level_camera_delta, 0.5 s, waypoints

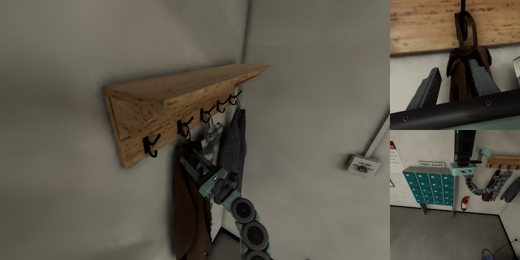R -23 363 488, -68 -34 65, 72 -11 69, 49. Base. Camera 1866, 0 46 89, 100 0 0

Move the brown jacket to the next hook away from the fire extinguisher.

R503502497500500500516 B500500500
